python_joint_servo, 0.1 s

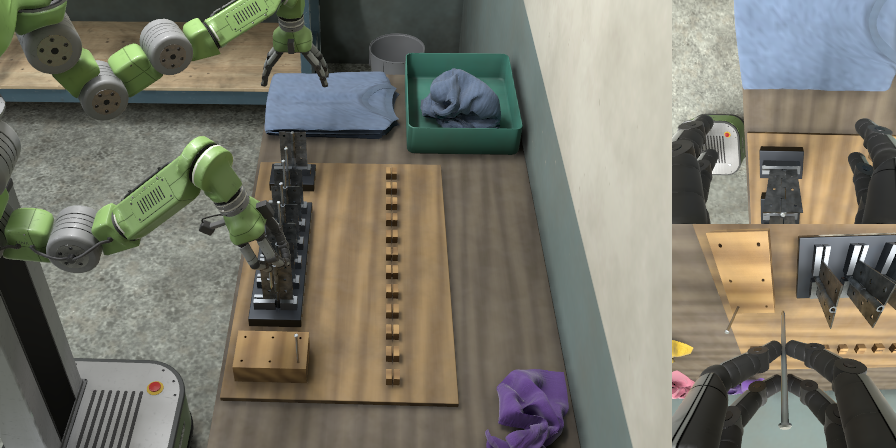R joints -3 -16 84 62 48 -133 -39, 569 -176 238, 43 0 -91, 0 100 0, 1, tips 18 -8 147, 18 9 147, -18 5 147, -18 -7 146. L joints 29 27 72 11 124 138 -83, 549 478 217, 0 7 -100, 100 0 0, 126, tips 19 74 146, 18 -74 147, -18 -74 146, -18 74 147. Torso joints 740. Base. Camera 751 -1300 1369, -4 73 -68, 100 5 -2
right.servo_j([-0.054, -0.271, 1.465, 1.086, 0.834, -2.327, -0.672])
right.gripper.move(0.001)
right.move_thumb(0.018, -0.008, 0.147)
right.move_index(0.018, 0.009, 0.147)
right.move_middle(-0.018, 0.005, 0.147)
right.move_ring(-0.018, -0.007, 0.146)
left.servo_j([0.512, 0.472, 1.263, 0.186, 2.158, 2.413, -1.449])
left.gripper.move(0.126)
left.move_thumb(0.019, 0.074, 0.146)
left.move_index(0.018, -0.074, 0.147)
left.move_middle(-0.018, -0.074, 0.146)
left.move_ring(-0.018, 0.074, 0.147)
torso.move(0.740)
base.move(0.000, 0.000, 0.000)

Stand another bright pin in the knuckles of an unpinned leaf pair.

right.servo_j([-0.181, -0.229, 1.515, 1.009, 0.809, -2.365, -0.548])
right.gripper.move(0.000)
right.move_thumb(0.018, -0.005, 0.146)
right.move_index(0.018, 0.003, 0.145)
right.move_middle(-0.018, 0.000, 0.145)
right.move_ring(-0.018, -0.002, 0.145)
left.move_index(0.018, -0.074, 0.146)
left.move_ring(-0.018, 0.074, 0.146)
